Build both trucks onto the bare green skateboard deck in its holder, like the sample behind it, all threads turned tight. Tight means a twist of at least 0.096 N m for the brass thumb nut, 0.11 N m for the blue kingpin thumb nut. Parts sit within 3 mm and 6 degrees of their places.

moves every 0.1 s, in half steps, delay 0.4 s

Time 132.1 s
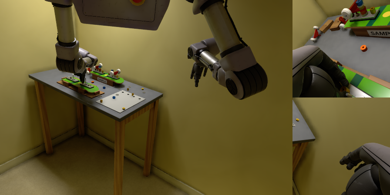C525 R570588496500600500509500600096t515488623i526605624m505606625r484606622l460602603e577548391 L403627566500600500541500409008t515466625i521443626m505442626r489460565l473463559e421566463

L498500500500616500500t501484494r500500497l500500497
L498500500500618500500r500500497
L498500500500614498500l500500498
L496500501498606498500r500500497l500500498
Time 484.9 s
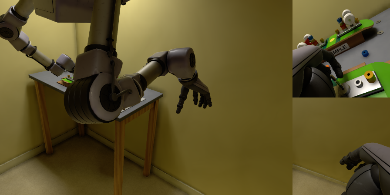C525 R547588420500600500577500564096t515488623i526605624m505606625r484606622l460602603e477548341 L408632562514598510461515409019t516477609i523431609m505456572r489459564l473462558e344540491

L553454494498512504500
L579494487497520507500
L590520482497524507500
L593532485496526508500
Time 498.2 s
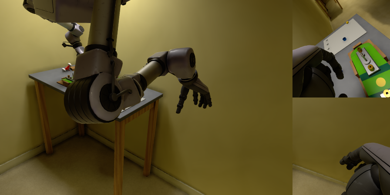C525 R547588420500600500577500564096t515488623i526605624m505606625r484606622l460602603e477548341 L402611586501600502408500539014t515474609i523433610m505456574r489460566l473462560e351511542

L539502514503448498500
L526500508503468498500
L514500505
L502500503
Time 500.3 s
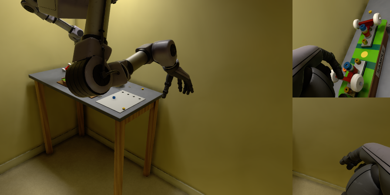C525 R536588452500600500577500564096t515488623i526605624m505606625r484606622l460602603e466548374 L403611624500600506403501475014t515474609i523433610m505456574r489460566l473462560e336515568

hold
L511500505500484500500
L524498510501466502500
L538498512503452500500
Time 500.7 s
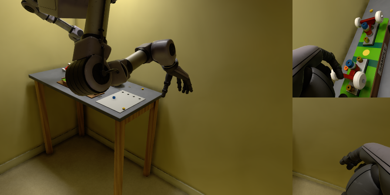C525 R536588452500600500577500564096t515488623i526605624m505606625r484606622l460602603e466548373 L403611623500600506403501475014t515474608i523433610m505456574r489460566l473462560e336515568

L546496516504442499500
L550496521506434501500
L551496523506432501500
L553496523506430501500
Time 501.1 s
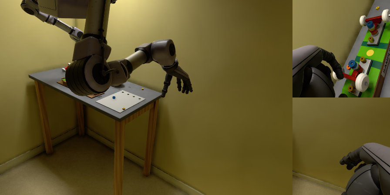C525 R536588452500600500577500564096t515488623i526605624m505606625r484606622l460602603e466548373 L406611624498600506408500462014t515474608i523433610m505456574r489460566l473462560e336523562

L552496522504428502500
L552496522503428505500
L552496524503430505500
L553496523503430505500
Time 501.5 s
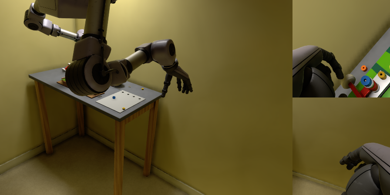C525 R536588452500600500577500564096t515488623i526605624m505606625r484606622l460602603e466548373 L414611628495600507429501429014t515474608i523433610m505456574r489460566l473462560e343539553

L551498523502430503500
L548510520502434503500
L543530519501442504500
L530564511501462504500
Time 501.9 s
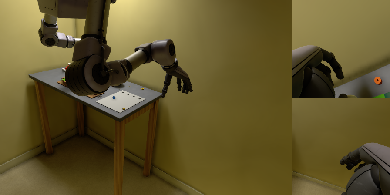C525 R536588452500600500577500564096t515488623i526605624m505606625r484606622l460602603e466548374 L424610632490599505471502404014t515474608i523433610m505456574r489460566l473462560e366558546

L513594505
L500600497
L499584498
L500548500
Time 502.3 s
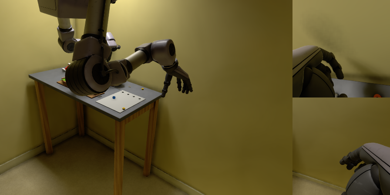C525 R536588452500600500577500564096t515488623i526605624m505606625r484606622l460602603e466548373 L434612636487599501517503401014t515474608i523433610m505456574r489460566l473462560e393563546

hold
hold
L500500500
L500502500t500501500i500499500
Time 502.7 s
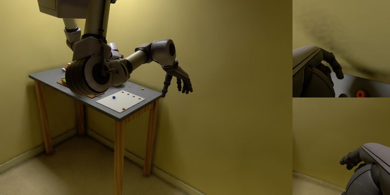C525 R536588452500600500577500564096t515488623i526605624m505606625r484606622l460602603e466548373 L435630637486599500523503403014t515474608i523433610m505456574r489460566l473462560e403563547

L500516500
L499536498
L499546498
L499542498
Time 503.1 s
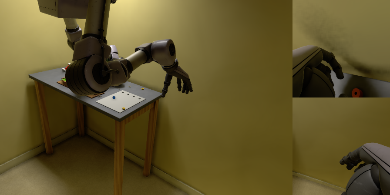C525 R536588452500600500577500564096t515488623i526605624m505606625r484606622l460602603e466548373 L435633637486599500523503403014t515474608i523433610m505456574r489460566l473462560e404563547

L500532500
L500526500
L500514500
hold
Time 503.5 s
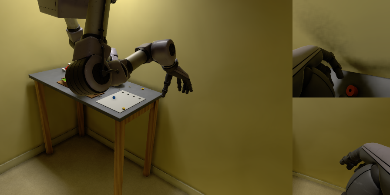C525 R536588452500600500577500564096t515488623i526605624m505606625r484606622l460602603e466548373 L435640636486599500523503403016t515475608i523432610m505456574r489460566l473462560e407562548

hold
hold
L500500500t500499500i500502500
Lt500495500i499505500
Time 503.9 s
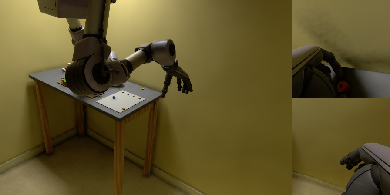C525 R536588452500600500577500564096t515488623i526605624m505606625r484606622l460602603e466548373 L435644636486599500523503403016t515475608i523432610m505456574r489460566l473462560e409561550

Li499506500
Li499506500
Li499506500
Lt500499500i499506500
Lt501501499i500502498
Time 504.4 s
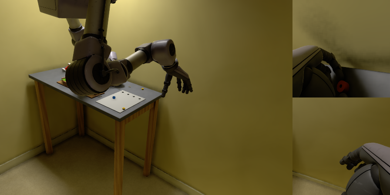C525 R536588452500600500577500564096t515488623i526605624m505606625r484606622l460602603e466548373 L435644636486599500523503403011t515472608i522435610m505456574r489460566l473462560e409561549

Lt501497498i500502497m500500498r500500498l500500498
Lt502494497i500504496m500500497r500500497
Lt501494498i500504498m500500497r500500497l500500497
Lt501493498i500506498m500500497r500500497
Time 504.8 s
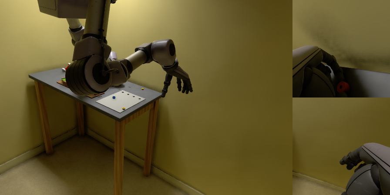C525 R536588452500600500577500564096t515488623i526605624m505606625r484606622l460602603e466548373 L435644636486599500523504403007t515471609i522441611m505456574r489460566l473462560e409561549

Lm500500497r500500497l500500498
Lm500500497r500500497l500500498
Li499506497m500500497r500500497l500500498
L501484502
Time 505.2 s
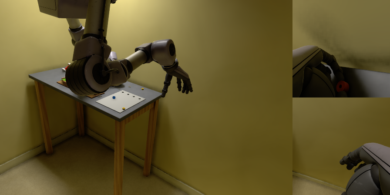C525 R536588452500600500577500564096t515488623i526605624m505606625r484606622l460602603e466548373 L435644636486599500523503403006t515470607i522441609m505456571r489460563l473462557e409561549

L500466500m500500497r500499497l500499498
L500454500
L500452500m500500497l500499498
L500450500m500499498r500499499
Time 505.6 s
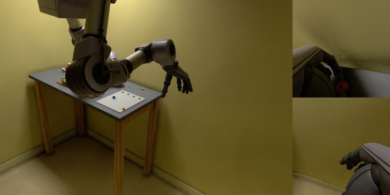C525 R536588452500600500577500564096t515488623i526605624m505606625r484606622l460602603e466548373 L435644636486599500523503403005t515469608i522442609m505456567r489460559l473462554e409561549

L500450500
L500446500m500499499r500498499l500499499
L500440500
L495426489500502500500
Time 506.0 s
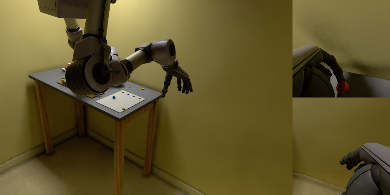C525 R536588452500600500577500564096t515488623i526605624m505606625r484606622l460602603e466548373 L435633637486599500523504403005t515469608i522442609m505456564r488459556l473461552e404563547

L489416471500506500500
L478432442501514502500
L468462414501522502500
L461486397501526502500
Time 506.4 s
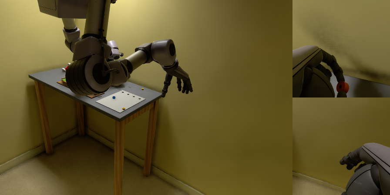C525 R536588452500600500577500564096t515488623i526605624m505606625r484606622l460602603e466548373 L435621636486599501522504403006t515469608i522442609m505455563r488457555l472460551e399564546

L460492393500528500500
L462494395500528500500
L462494395500528500500
L460496393503528500500
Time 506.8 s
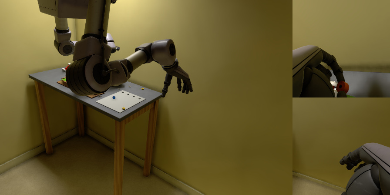C525 R536588452500600500577500564096t515488623i526605624m505606625r484606622l460602603e466548373 L430611623486599503512505401006t515469608i522442609m505455563r488457555l472460551e388566538

L462494395502526499500
L462494395502526499500
L460494396502528499500
L460494396502528499500
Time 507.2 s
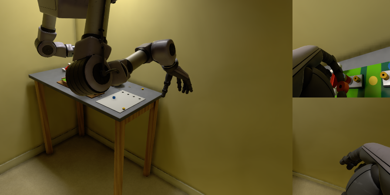C525 R536588452500600500577500564096t515488623i526605624m505606625r484606622l460602603e466548373 L422609602487599507492506401006t515469608i522442609m505455563r488457555l472460551e370565519

L459496394500528500500
L465518407500524500500
L473546424502520499500
L482562451
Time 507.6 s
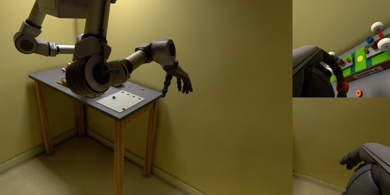C525 R536588452500600500577500564096t515488623i526605624m505606625r484606622l460602603e466548373 L415608581489599512473508404006t515469608i522442609m505455563r488457555l472460551e356557498

L492562479499504498500
L499544498
hold
hold
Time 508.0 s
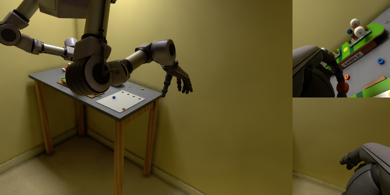C525 R536588452500600500577500564096t515488623i526605624m505606625r484606622l460602603e466548373 L407614562491599514458509410006t515469608i522442609m505455563r488457555l472460551e349544477

hold
hold
hold
L502502499497500500500
